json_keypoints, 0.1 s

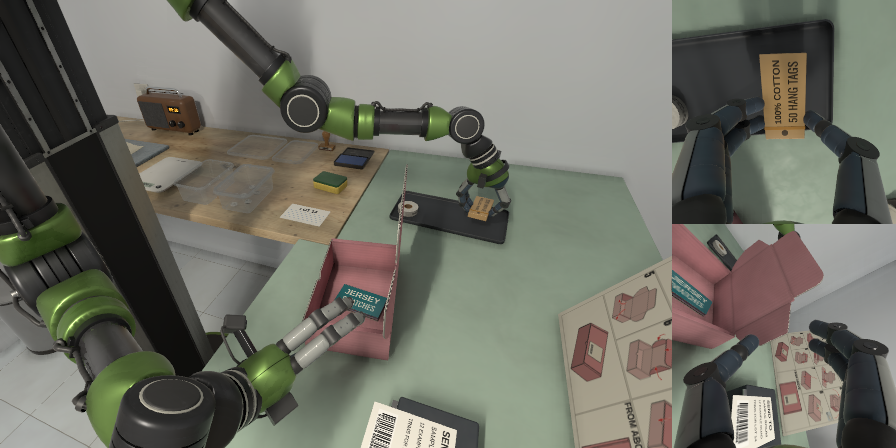R 501 -209 203, 58 82 -5, 35 -19 92, 55, tips 0 -37 146, 12 36 147, -12 35 147. L 742 312 67, 6 20 -98, 92 -40 -3, 40, tips 0 30 145, 12 -29 146, -12 -26 146. Base. Camera 580 -496 588, -21 78 -59, 97 23 -4
{"right": {"points": [431.5, -307.2, 209.6, 487.3, -202.1, 168.8, 514.0, -216.5, 237.8], "thumb": [0.0, -37.1, 145.9], "index": [11.5, 35.5, 146.8], "middle": [-11.5, 35.3, 147.0]}, "left": {"points": [735.0, 288.3, 184.9, 769.3, 300.2, 66.6, 714.0, 324.2, 68.3], "thumb": [0.0, 29.6, 145.0], "index": [11.5, -29.3, 146.4], "middle": [-11.5, -26.5, 146.3]}, "base": [0.0, 0.0, 0.000]}

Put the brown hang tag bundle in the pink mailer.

{"right": {"points": [431.6, -307.3, 209.5, 487.4, -202.1, 168.8, 514.1, -216.6, 237.8], "thumb": [0.0, -37.7, 146.0], "index": [11.5, 35.7, 146.8], "middle": [-11.5, 35.5, 147.0]}, "left": {"points": [710.4, 286.2, 188.8, 738.8, 299.3, 70.7, 698.0, 320.0, 72.1], "thumb": [0.0, 18.2, 142.4], "index": [11.5, -18.8, 144.3], "middle": [-11.5, -14.9, 143.3]}, "base": [-0.1, 0.0, 0.000]}
